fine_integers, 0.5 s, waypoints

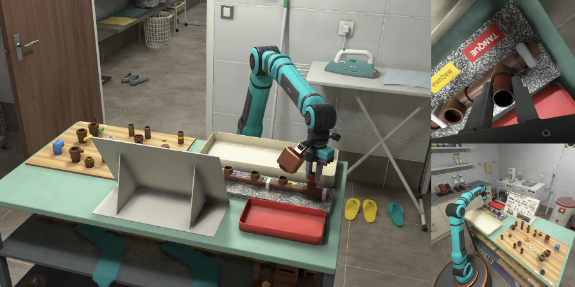R 440 664 958, 0 0 -100, -5 100 0, 24. Base. Camera 1664 1472 1811, -61 -65 -46, -73 68 2
43980,66392,95783,-812,31385,-3,2410,0,0,0

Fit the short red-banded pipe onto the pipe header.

43873,66341,95565,-819,31362,-35,0,-1,6,-4
